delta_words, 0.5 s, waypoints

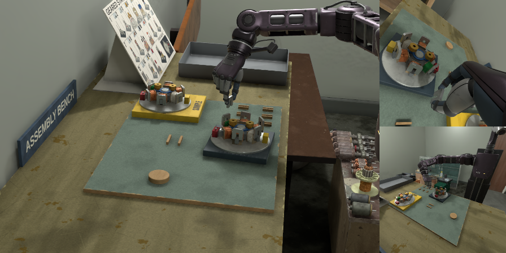R 123 637 1521, 0 100 0, -59 0 -81, 11, tips 12 21 104, 14 54 106, 5 37 54, -8 35 48, -18 33 44. Base. Camera 734, 1 43 90, 100 -3 0

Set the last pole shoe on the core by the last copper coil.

R left 18 up 29 near 85 ccw 35 close 11t502518495i502483494m500501499r500500500l500501499 B500500500
